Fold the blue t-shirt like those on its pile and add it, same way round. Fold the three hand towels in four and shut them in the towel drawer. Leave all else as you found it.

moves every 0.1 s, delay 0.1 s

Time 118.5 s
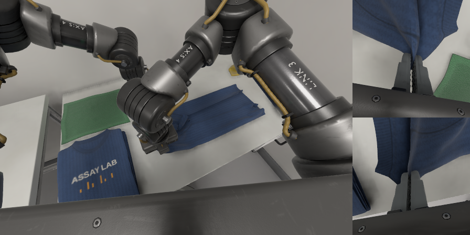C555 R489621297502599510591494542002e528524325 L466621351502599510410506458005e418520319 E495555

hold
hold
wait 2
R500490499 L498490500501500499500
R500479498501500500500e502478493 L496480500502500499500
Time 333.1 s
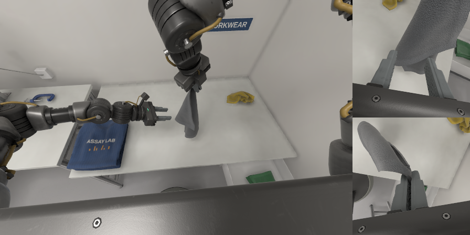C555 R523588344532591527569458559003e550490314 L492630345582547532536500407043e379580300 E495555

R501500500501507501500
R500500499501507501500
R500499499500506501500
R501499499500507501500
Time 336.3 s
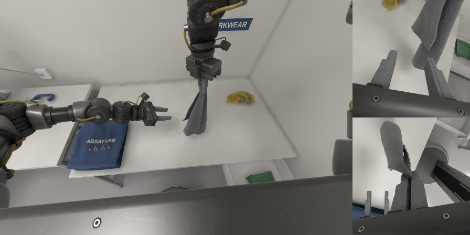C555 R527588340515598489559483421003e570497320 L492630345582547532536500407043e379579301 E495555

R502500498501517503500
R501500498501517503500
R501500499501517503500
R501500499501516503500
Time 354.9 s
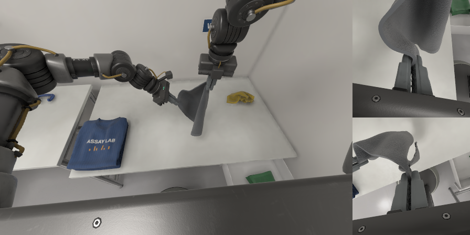C555 R534588346500600509600500493003e587495316 L503621356566575504494511401004e406550321 E495555

R504499505503480499500 L489486500503497508500
R504499505503480499500 L491485500503498508500
R505499505503480498500 L492485499503498508500
R504500505503480498500 L491486499503497508500
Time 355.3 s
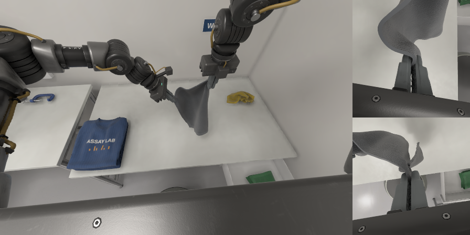C555 R536588348499599513598498522003e589495315 L499615355557581510496515401004e406539320 E495555

R504500505504481497500 L491486500503497508500
R504500505504481497500 L491485500503497508500
R504499506504481497500 L492484500503497509500
R504500506503480496500e500496497 L492484500503496509500
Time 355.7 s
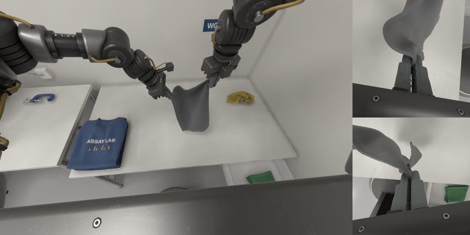C555 R538588350499598518589493545003e590494315 L495609355548586516499519402004e408531319 E495555

R504500506503481496500 L492484500504496509500
R504500506504481496500 L492485500503496509500
R504499506504481497500 L492484500503496509500
R504499505504480497500 L493485500503496509500
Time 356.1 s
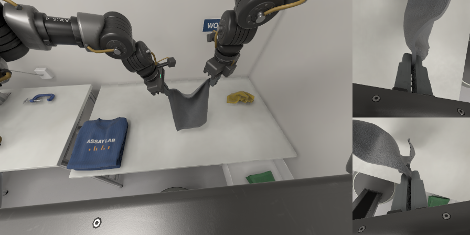C555 R539588353499598522575486565003e591493314 L492603356537591522501523403004e412523318 E495555

R504500506503481496500e507503501 L494486500503497509500
R504500506503481496500e508507503 L494487500503497509500
R503500506503481496500e508507503 L493488500503496508500
R503500505504482496500 L493489500503496508500
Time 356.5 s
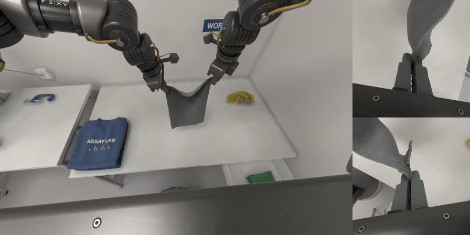C555 R540588355498597525558481579003e592495314 L490599356527593526502526404004e416517317 E495555

R503500505504483496500 L493489500503496507500
R503500504504485495500 L494489499503497506500
R504499504503485495500 L494489499503497506500
R503499504504485495500 L495490499502496506500
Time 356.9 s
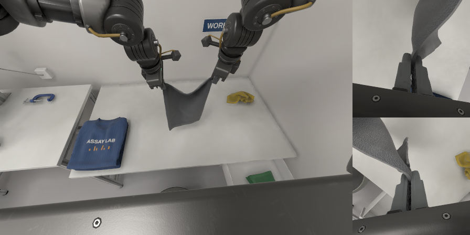C555 R542588357498596529536474589003e594496314 L487594356516594531505531405004e421510315 E495555

R503500505504485495500 L495491499502496507500
R503500505504485495500 L496492499502496506500e515486495
R504500505503485495500 L496492499502497506500
R503500504503484495500 L496492499502497506500
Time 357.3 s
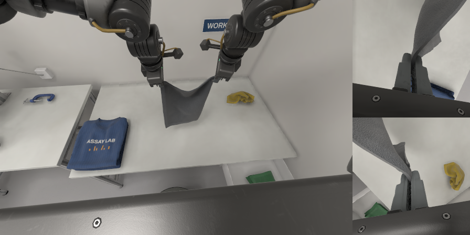C555 R543588358498594533519468593003e595496314 L486592355508594534507533406004e425507314 E495555

R503500504504484495500 L495492499502497507500
R502500504504485496500e509508502 L496493499503496506500
R503500504503486496500e510509502 L496494500503496506500
R502500503502490497500
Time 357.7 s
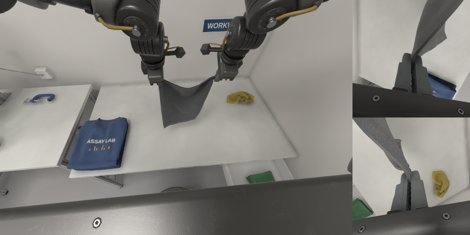C555 R544588360497593537498463593003e597496314 L484589355499593537508537407004e430503313 E495555

hold
hold
L499500499
hold
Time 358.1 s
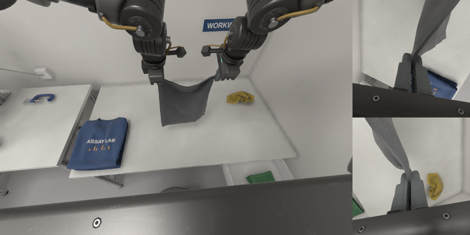C555 R544588361496593537491462592003e598498314 L484588355496592538509538408004e433501312 E495555

hold
hold
L502500500
hold
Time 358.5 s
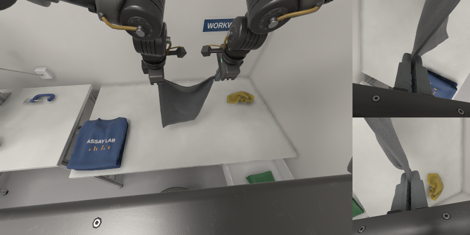C555 R544588361496593538491462592003e598498314 L484588355496592538509538408004e433501312 E495555

hold
hold
hold
L500500499
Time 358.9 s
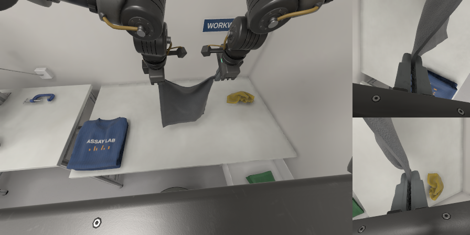C555 R544588361496593538492462592003e598498314 L484588355496592538509538408004e433501312 E495555

hold
hold
hold
hold
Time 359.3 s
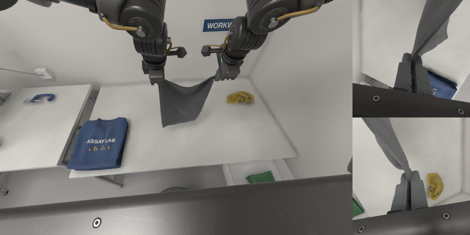C555 R544588361496593538492462592003e598498314 L484588355496592538509538408004e433501312 E495555

hold
hold
hold
hold
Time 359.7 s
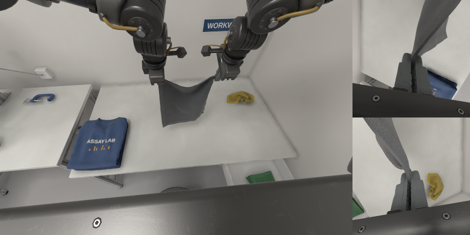C555 R544588361496593538492462592003e598498314 L484588355496592538509538408004e433501312 E495555

hold
hold
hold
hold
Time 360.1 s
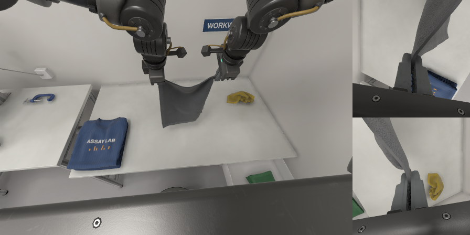C555 R544588361496593538492462592003e598498314 L484588355496592538509538408004e433501312 E495555

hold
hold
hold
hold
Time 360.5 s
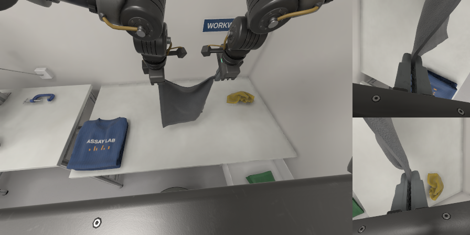C555 R544588361496593538492462592003e598498314 L484588355496592538509538408004e433501312 E495555

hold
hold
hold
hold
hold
